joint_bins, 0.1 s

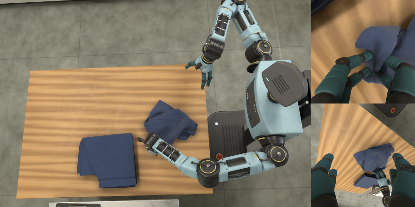R joints 105 75 -81 144 100 -85 -51, 344 -181 1055, 26 18 -95, -53 85 1, 112, tips 19 -66 131, 19 66 131, -19 66 131, -19 -66 131. L joints 94 18 -122 64 108 -65 107, 571 139 832, 0 0 -100, -39 -92 0, 3, tips 18 30 130, 19 11 125, -19 9 125, -19 27 130. Torso joints 683. Base. Camera 499 382 2420, 4 -30 -95, -100 2 -5

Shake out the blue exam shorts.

128 128 128 128 128 128 128 255 128 128 128 128 128 128 128 128 128 128 128 128 132 129 129 131 128 125 129 0 128 128 128 128 128 128 128 128 128 128 128 128 128 128 128 128
